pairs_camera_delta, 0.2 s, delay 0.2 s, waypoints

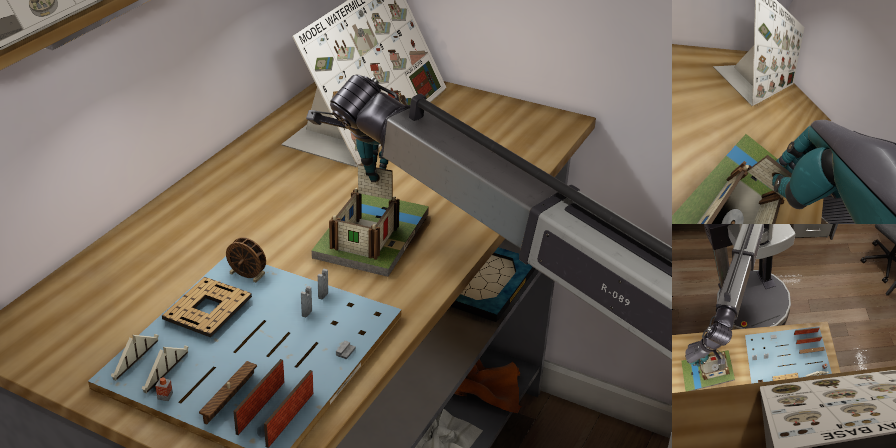R 71 -95 1878, 3 83 56, 41 -52 75, 0, tips 14 39 122, 23 54 121, 5 54 122, -8 29 64, -17 31 56. Base. Camera 1954, -2 -83 -56

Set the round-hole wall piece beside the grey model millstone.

position x=+0 y=+5 z=+2 thumb thumb_x=+3 thumb_y=+17 thumb_z=-8 index index_x=-1 index_y=-7 index_z=-3 middle middle_x=+0 middle_y=-8 middle_z=-4 ring ring_x=+0 ring_y=-1 ring_z=+0 little little_x=+1 little_y=+0 little_z=+1 | base forward=+0 left=+0 turn_left=+0.0
